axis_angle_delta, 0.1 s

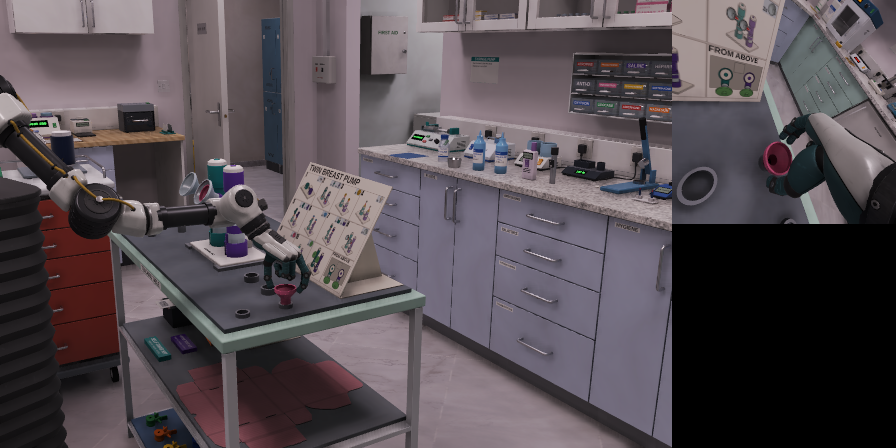R 439 -650 67, 0 0 -100, 42 -91 0, 59, tips 15 10 124, 24 84 125, 7 84 125, -10 40 66, -21 39 60. Base. Camera -643 -1686 613, 75 61 -26, 63 -77 0

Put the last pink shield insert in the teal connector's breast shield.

position: 0.0 0.0 -0.1; gripper: 5.1; thumb: 0.0 0.4 0.0; index: 0.0 -0.5 0.0; middle: 0.0 -0.5 0.0; ring: 0.0 0.0 0.0; little: 0.0 0.0 0.0
base: 0.0 0.0 0.0
